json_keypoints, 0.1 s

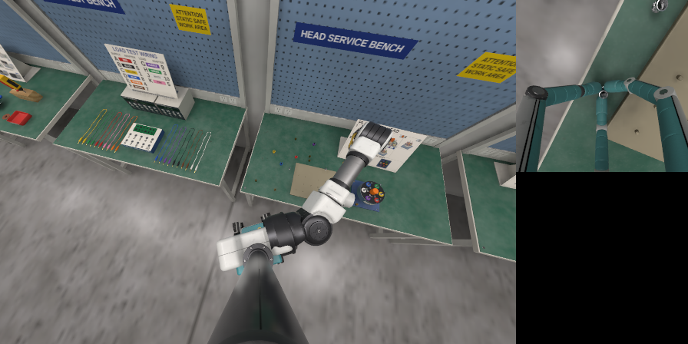R 97 -501 14, 1 0 -100, 85 -53 0, 7, tips 0 -7 199, 9 5 199, -11 6 199. Base. Camera 29 -26 1179, 35 -9 -93, -26 -96 -1
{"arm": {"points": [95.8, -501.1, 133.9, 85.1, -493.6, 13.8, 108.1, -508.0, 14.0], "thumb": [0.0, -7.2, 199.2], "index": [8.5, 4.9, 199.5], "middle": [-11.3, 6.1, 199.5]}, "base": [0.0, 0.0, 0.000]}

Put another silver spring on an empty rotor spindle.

{"arm": {"points": [95.8, -503.6, 148.3, 88.1, -498.0, 28.2, 105.0, -508.6, 28.3], "thumb": [0.0, -2.0, 197.5], "index": [1.0, 0.9, 196.5], "middle": [-2.4, 1.5, 196.2]}, "base": [0.0, 0.2, 0.000]}
